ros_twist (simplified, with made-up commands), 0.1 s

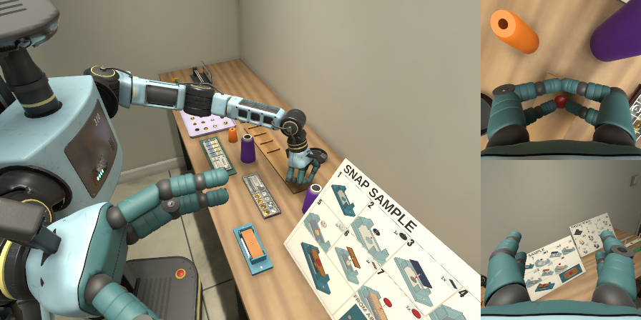R 408 -393 491, 100 -3 -7, -4 -97 -22, 112, tips 19 -66 131, 19 66 131, -19 66 131, -19 -66 131. L 659 116 25, 22 -22 -95, -72 -70 0, 0, tips 19 6 107, 19 -6 107, -19 -13 109, -19 14 109. Base. Camera 433 -515 703, 2 75 -66, 100 -6 -4

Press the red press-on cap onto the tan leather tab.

right_twist: {linear: {x: 0.000, y: 0.000, z: 0.000}, angular: {x: 0.00, y: 0.00, z: 0.00}}
right_gripper: {position: 0.112}
right_thumb: {thumb_x: 0.000, thumb_y: 0.000, thumb_z: 0.000}
right_index: {index_x: 0.000, index_y: 0.000, index_z: 0.000}
right_middle: {middle_x: 0.000, middle_y: 0.000, middle_z: 0.000}
right_ring: {ring_x: 0.000, ring_y: 0.000, ring_z: 0.000}
left_twist: {linear: {x: -0.008, y: -0.006, z: 0.006}, angular: {x: 0.00, y: 0.00, z: 0.00}}
left_gripper: {position: 0.000}
left_thumb: {thumb_x: 0.000, thumb_y: 0.000, thumb_z: 0.000}
left_index: {index_x: 0.000, index_y: 0.000, index_z: 0.000}
left_middle: {middle_x: 0.000, middle_y: 0.000, middle_z: 0.000}
left_ring: {ring_x: 0.000, ring_y: 0.000, ring_z: 0.000}
cmd_vel: {linear: {x: 0.000, y: 0.000}, angular: {z: 0.00}}
